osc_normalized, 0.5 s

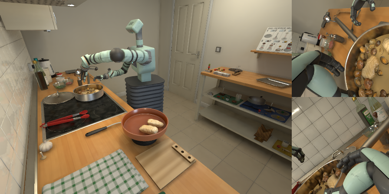R 445 -61 1003, 35 93 -10, 94 -35 0, 46, tips 13 10 104, 18 69 105, 3 69 105. L 557 100 1067, 28 6 -96, -21 98 0, 43, tips 12 -12 105, 18 -67 106, 3 -67 106. Base. Camera 460 1313 1437, -32 -84 -44, -93 36 -1

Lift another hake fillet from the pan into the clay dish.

[0.000, -0.004, 0.000, 0.000, 0.000, 0.000, -0.14, 0.000, 0.000, 0.000, 0.000, 0.000, 0.000, 0.000, 0.000, 0.000, 0.045, -0.248, -0.014, 0.005, 0.012, -0.160, -0.06, 0.000, 0.000, 0.000, 0.000, 0.000, 0.000, 0.000, 0.000, 0.000, 0.000, 0.000, 0.000]
